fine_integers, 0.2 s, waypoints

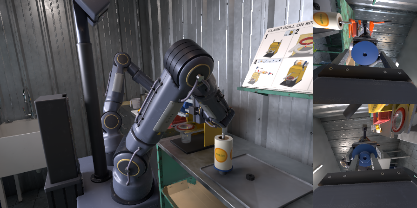R 384 -28 299, 2 100 0, 0 0 -100, 35. L 384 -10 299, -1 -100 0, 0 0 100, 96. Base. Camera -87 -753 493, 39 90 -21, 91 -41 -6
38412,-2829,29866,-15730,161,-134,3468,38426,-1008,29866,15748,-30,-56,9600,0,0,0

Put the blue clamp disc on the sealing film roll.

38418,-2830,29879,-15732,152,-139,2809,38476,-992,29812,15733,-93,5,8900,5,-15,-2
